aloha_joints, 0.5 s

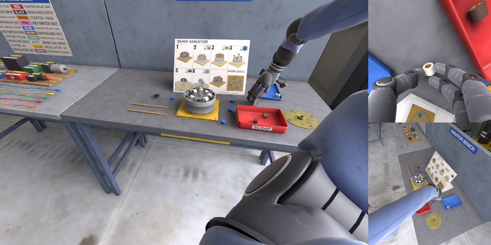R joints 19 130 -54 108 -33 30 17, 414 -848 30, 25 9 -96, 10 99 11, 12, tips 0 -21 176, 15 18 178, -15 9 178. Torso joints 537. Base. Head -43 39. Camera 114 -67 484, 57 -53 -63, -68 -73 0
[0.327, 2.274, -0.936, 1.888, -0.584, 0.529, 0.301, 0.08, 0.000, -0.021, 0.176, 0.015, 0.018, 0.178, -0.015, 0.009, 0.178, 0.537, 0.000, 0.000, 0.000, -0.748, 0.678]

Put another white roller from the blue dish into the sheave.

[0.331, 2.291, -0.926, 1.888, -0.593, 0.548, 0.303, 0.00, 0.000, -0.011, 0.172, 0.015, 0.007, 0.175, -0.015, 0.003, 0.175, 0.537, 0.000, 0.000, 0.000, -0.748, 0.678]
